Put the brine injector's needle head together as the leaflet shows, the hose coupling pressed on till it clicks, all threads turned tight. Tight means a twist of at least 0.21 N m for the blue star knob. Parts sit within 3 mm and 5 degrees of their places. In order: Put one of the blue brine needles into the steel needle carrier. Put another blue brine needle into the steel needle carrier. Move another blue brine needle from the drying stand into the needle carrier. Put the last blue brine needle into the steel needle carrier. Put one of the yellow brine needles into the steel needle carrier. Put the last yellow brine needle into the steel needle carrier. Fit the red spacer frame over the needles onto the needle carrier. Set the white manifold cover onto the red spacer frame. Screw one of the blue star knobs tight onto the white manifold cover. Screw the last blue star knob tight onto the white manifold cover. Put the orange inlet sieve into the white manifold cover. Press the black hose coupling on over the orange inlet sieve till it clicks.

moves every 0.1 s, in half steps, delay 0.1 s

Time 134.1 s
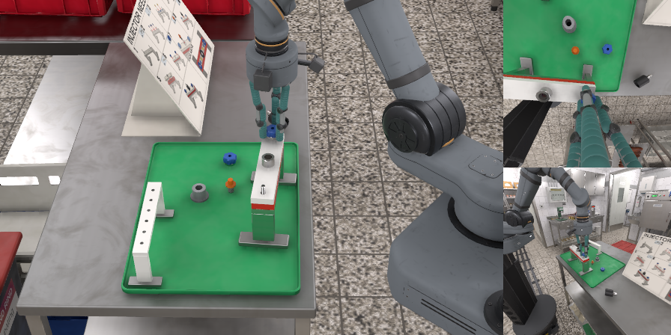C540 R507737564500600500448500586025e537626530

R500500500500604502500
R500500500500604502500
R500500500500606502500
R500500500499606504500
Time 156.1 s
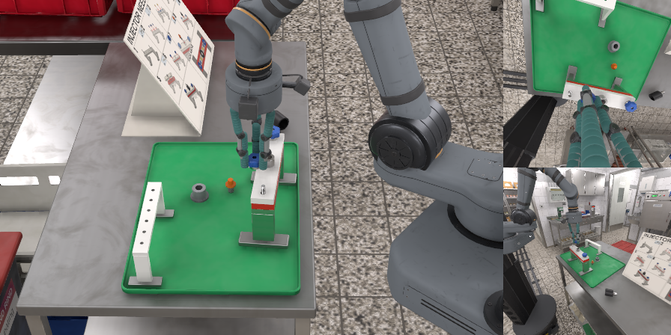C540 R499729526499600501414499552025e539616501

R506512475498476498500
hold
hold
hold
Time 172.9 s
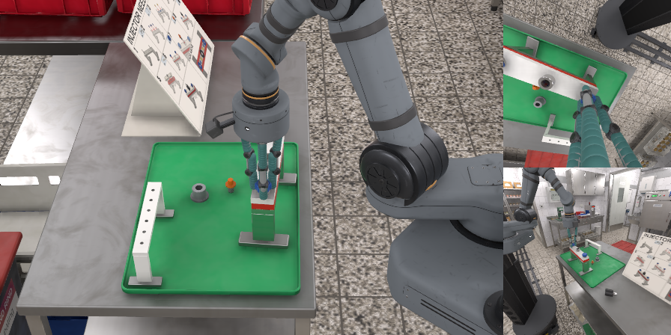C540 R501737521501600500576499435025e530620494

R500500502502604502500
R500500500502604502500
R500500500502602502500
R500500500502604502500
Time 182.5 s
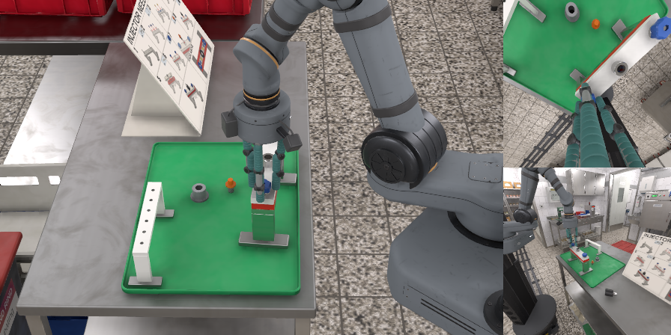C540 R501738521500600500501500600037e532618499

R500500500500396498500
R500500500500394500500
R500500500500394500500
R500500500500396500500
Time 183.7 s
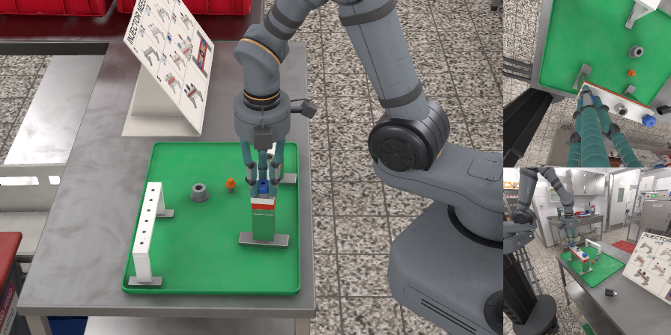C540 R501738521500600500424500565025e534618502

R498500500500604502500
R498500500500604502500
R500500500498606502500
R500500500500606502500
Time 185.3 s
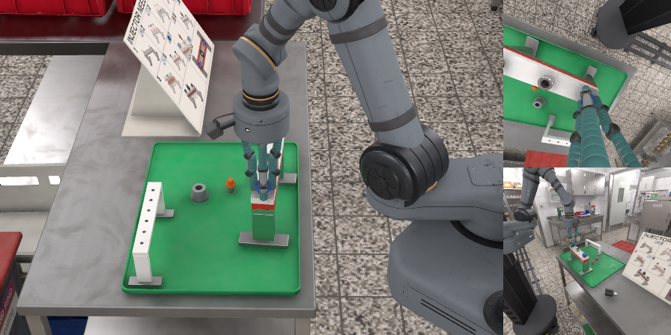C540 R501738521501600500576499435025e530621494

R500500502502606502500
R500500502502604502500
R500500502502604502500
R500500502502606502500
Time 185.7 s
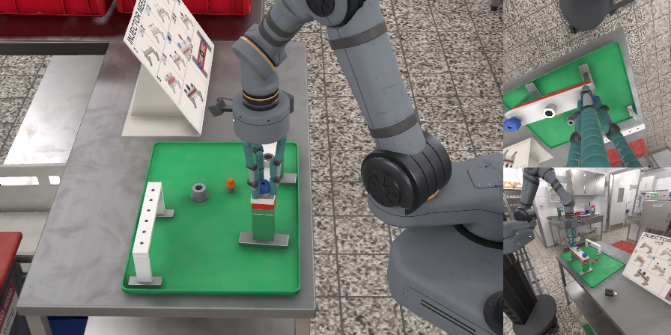C540 R501738521501600500508500400025e530622492

R502500500502606502500
R502500500502604502500
R502500500502598502500
R502500502502562502500
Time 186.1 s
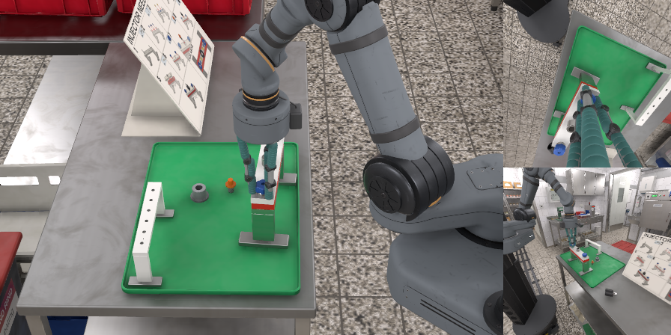C540 R501738521501600500436500423025e530623491

hold
hold
hold
R502500500500492502512
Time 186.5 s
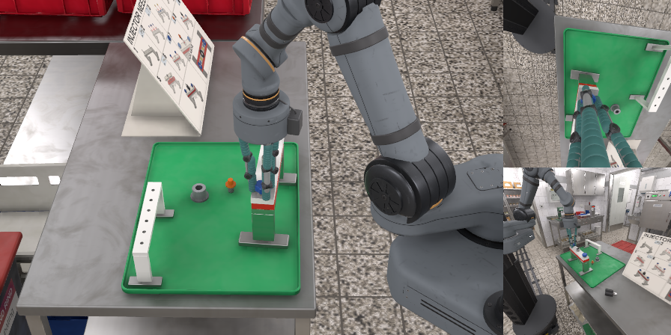C540 R501738521500600500429500429025e530623490

R502500500500478500500
R500500500502446500500
R498500500502412500500
R498500500500398500500
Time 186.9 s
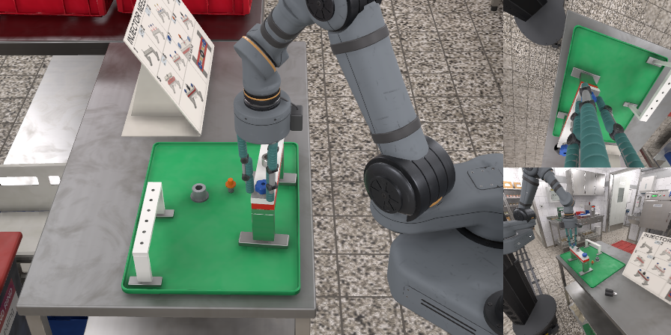C540 R501738521500600500461500408037e530622491

R500500502500396500500
R500500500500394500500
R500500498500394500500
R500500500500396498500
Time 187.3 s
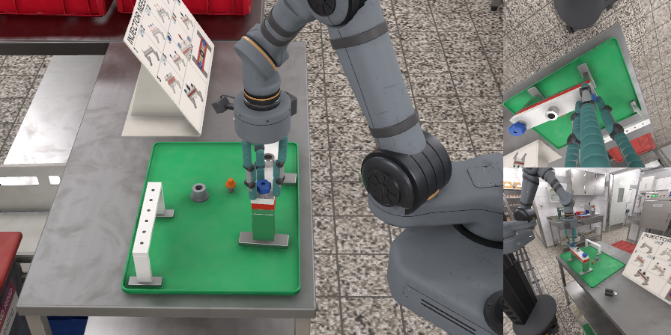C540 R501738521500600500537500407037e530621493

R500500500502396498500
R500500500500396500500
R500500500500396500500
R500500502500396500500
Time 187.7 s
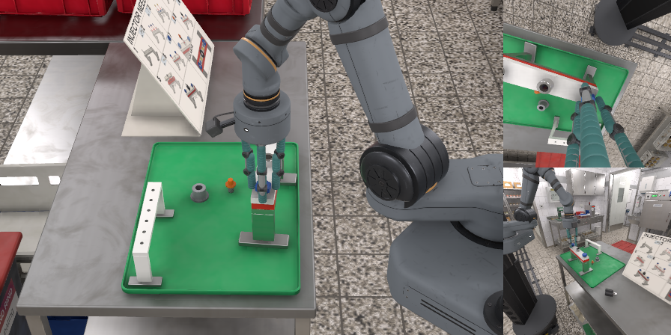C540 R501738521500600501592500460037e530620494

R500500500500394498500
R498500500500394498500
R500500500500396500500
R500500500500396500500
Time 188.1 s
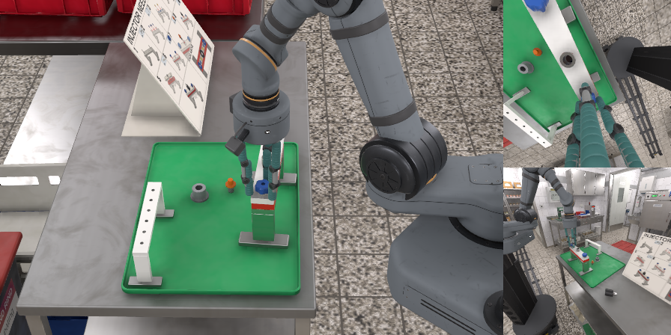C540 R501738521500600501593500537037e531619496

R500500500500396500500e501500506
R500500500500394498500
R498500498500394498500
R500500500500396498500
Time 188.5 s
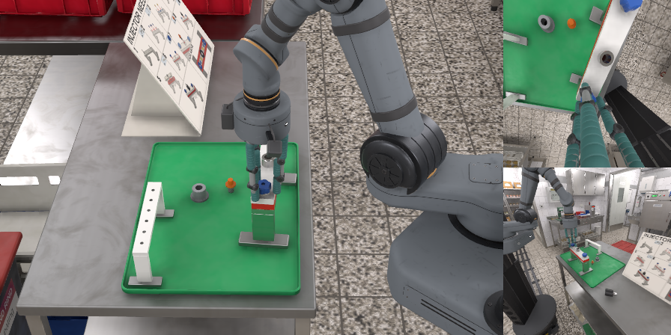C540 R501738521500600501540499592037e532619498

R500500502500396500500
R500500500500396500500
R500500498500396498500
R500500498500394498500
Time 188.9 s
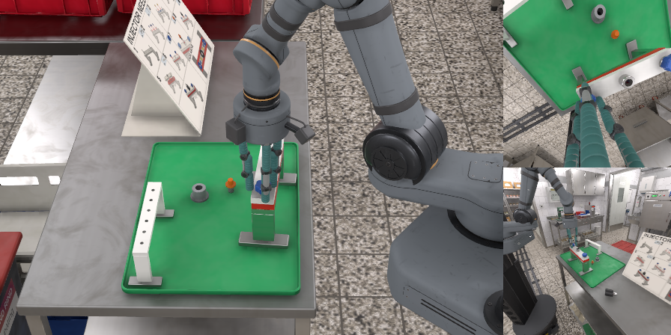C540 R501738521500600501464499593037e533618500

R500502500500394500500
R500502502500396500500
R500500500500402500481
R500500500500424500500
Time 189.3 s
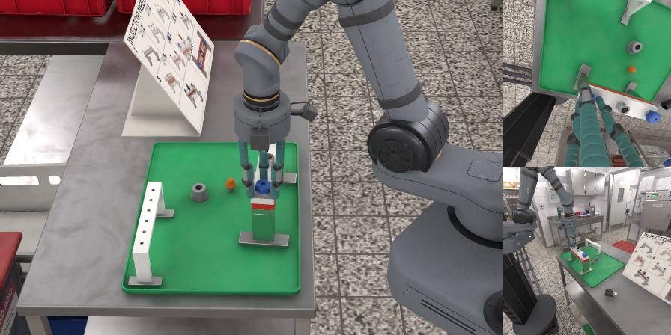C540 R501738521500600500409500541036e534618503

R500500500500454500500
R500500500500500500500
R498498500500540500500
R498498500500574500500
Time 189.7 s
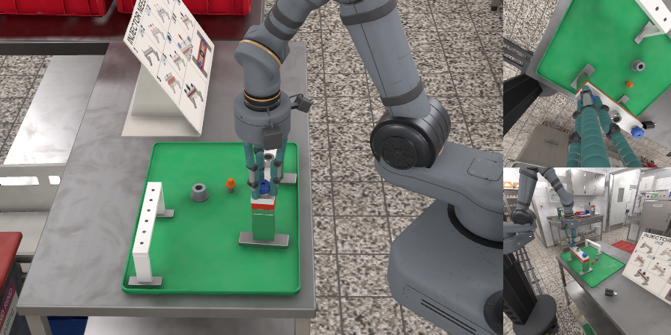C540 R501738521500600500407500536025e534618504

R498500500500596500500
R498500500498606502490
R498500500498608502500e492500485
R498500500500608502500
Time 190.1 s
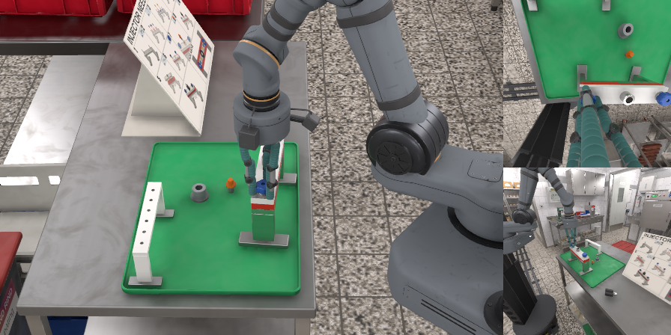C540 R501738521500600500456500590025e532618501

R498500500500606502500
R500500500500606502500
R500500500500606502500
R500500500500608502500
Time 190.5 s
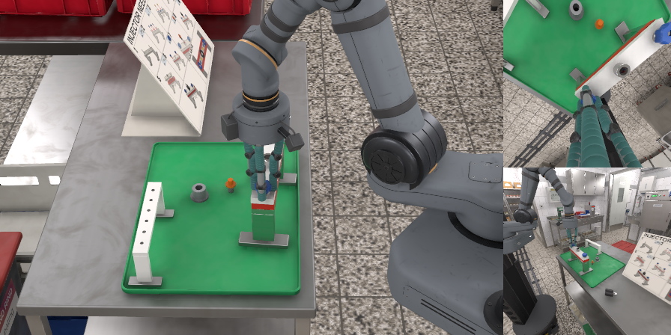C540 R501738521501600500533499594025e531619498

R500500500499608504500
R500500500499606504500
R500500500500606502500
R500500500500606502500
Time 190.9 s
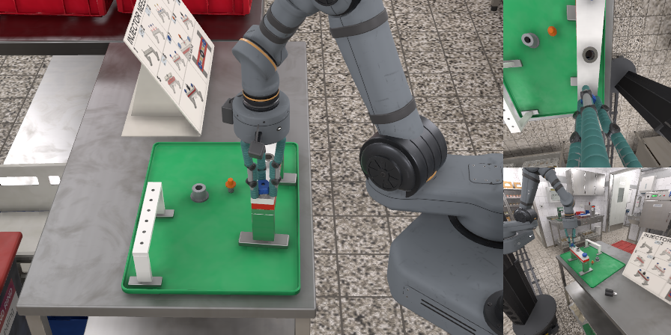C540 R501738521501600500591499542025e530620497

R500498500500606502500
R500498500502606502500
R500498500502606502500
R500498500502608502500
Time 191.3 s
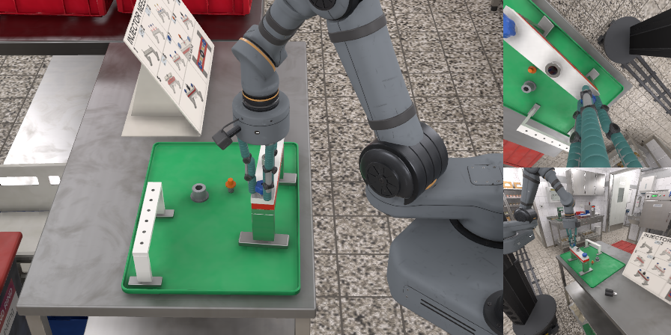C540 R501738521501600500594499465025e530620495

R500498500502608502500
R500498500502606502500
R500498500502606502500
R500498500502606502500
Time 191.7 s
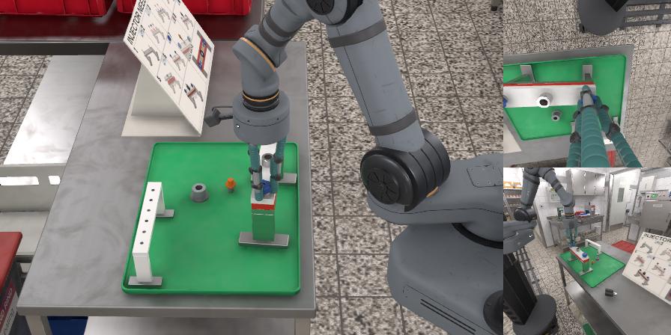C540 R501739521501600500540499408025e530621493

R500498500502606502500
R500500502502608502500
R500500502500602502500
R500500502500566502500
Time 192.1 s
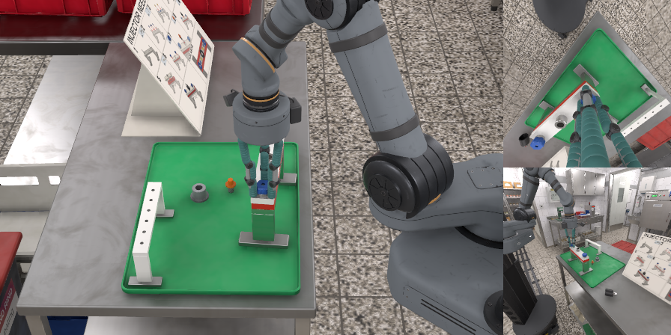C540 R501739521500600500466500406025e529622491

hold
hold
R500500500500506500500
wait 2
R502500502500506500513
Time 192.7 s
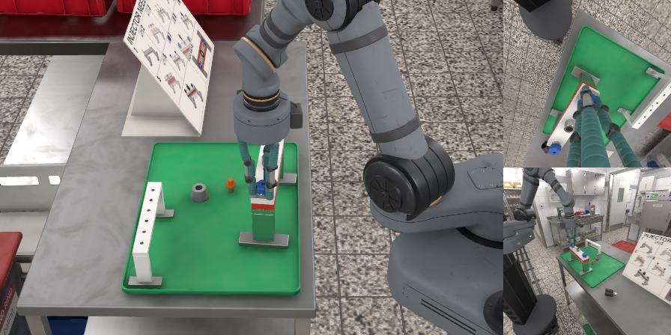C540 R501739521500600500457500410025e530622491

hold
R500500500
R500500498
hold
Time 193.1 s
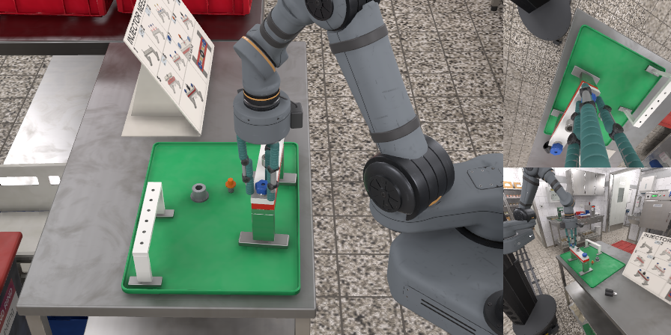C540 R501738521500600500455500411038e530622491

hold
hold
R500464502
R496434510504498503486
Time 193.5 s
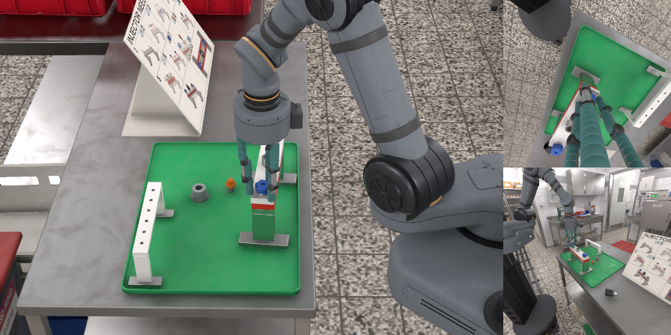C540 R501736521500600500455500411038e531621490

R480444543511488516500
R465476575519482530500
R462498579525482535500
R467506563528486535500
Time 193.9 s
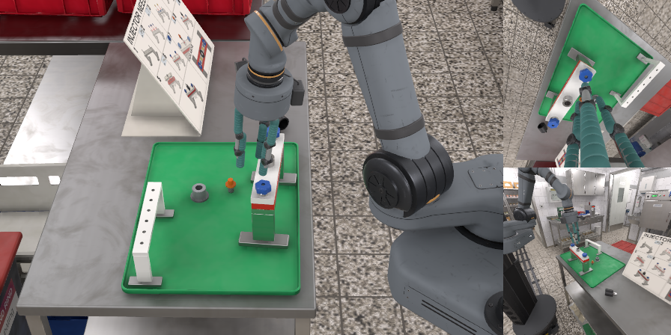C540 R495729533482598511464503407038e536618490

R478506547528490529500
R485508540523492520500e504512503
R486526544510492504500e484520532
R482542548496490485500
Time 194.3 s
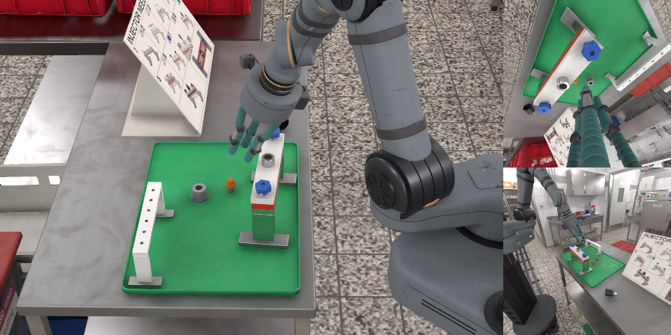C540 R491732542468592522470512405024e536620493

R479552551490490474500
R484572546485492469500
R490590533479492468500
R495586519479494470500
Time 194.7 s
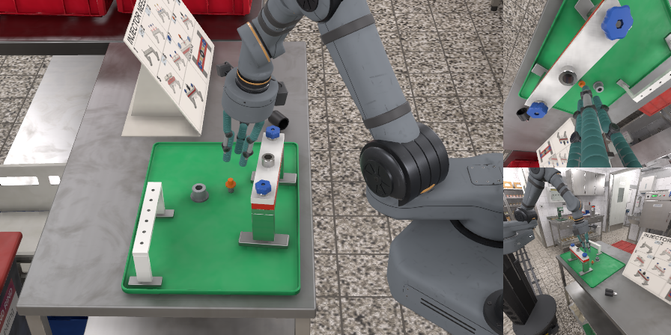C540 R487747552488599509479506403024e523633513

R498566510482498475500
R502536502490500486500
R502512498
hold
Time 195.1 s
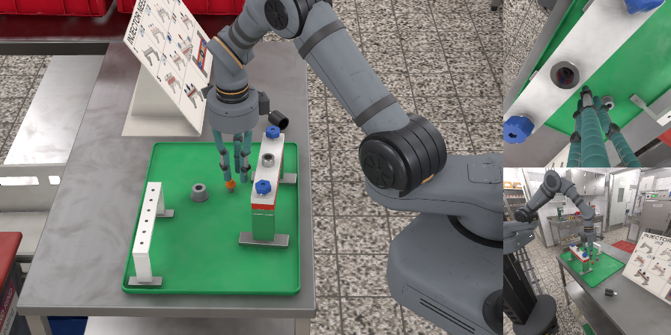C540 R487756553500600500480500402024e516642521

R500498498500500500500
hold
hold
R490510512
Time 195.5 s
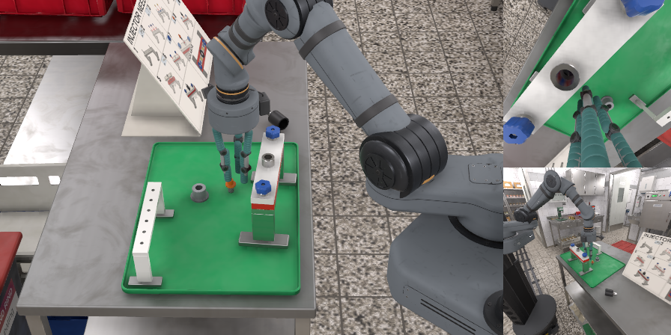C540 R487756553500600500480500402024e516642521

R482522523500500502500
R481534525
R486540520
R492526509
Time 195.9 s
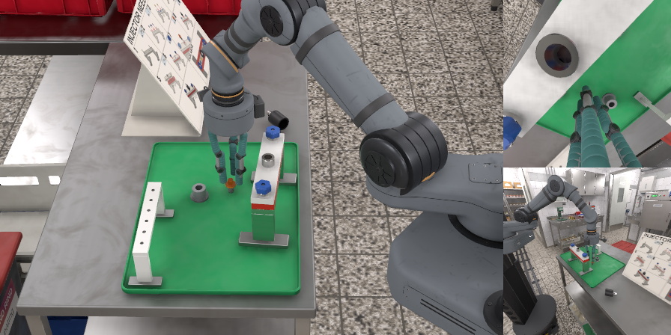C540 R484763557500600500480500402024e514649526

hold
hold
R500500500502500500484
R500500502
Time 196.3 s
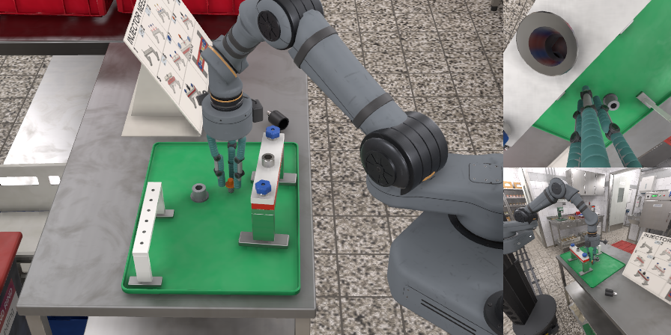C540 R484764558500600500480500402022e513650526

R500500500500500500500
hold
R500500500
hold
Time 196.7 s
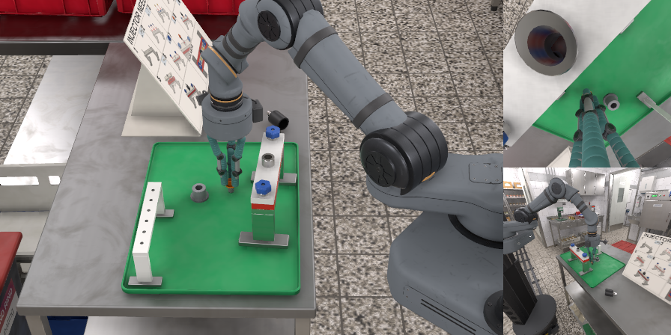C540 R483764558500600500480500402011e513650526

R500500500500500500496
R500500500500500500504
hold
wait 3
R500468500
